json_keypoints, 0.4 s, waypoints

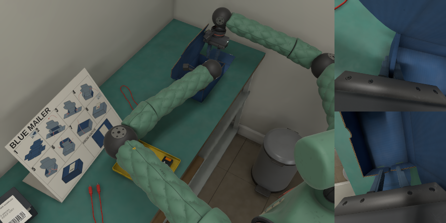R 864 -397 83, -5 18 -98, 94 34 1, 34. L 803 -182 37, 49 17 -85, 33 -94 0, 9. Base. Camera 36 543 1127, 50 -40 -77, -62 -79 1
{"right": {"points": [870.5, -419.0, 200.3, 839.1, -406.0, 82.2, 889.6, -387.7, 83.0]}, "left": {"points": [744.0, -202.9, 138.9, 807.7, -195.7, 36.5, 798.3, -168.7, 36.5]}, "base": [0.0, 0.0, 0.000]}

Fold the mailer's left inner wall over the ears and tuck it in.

{"right": {"points": [870.8, -417.3, 192.9, 837.9, -405.1, 75.0, 888.7, -386.7, 75.1]}, "left": {"points": [744.7, -202.4, 128.6, 808.2, -194.6, 26.1, 799.0, -168.4, 26.1]}, "base": [0.1, -0.1, 0.000]}
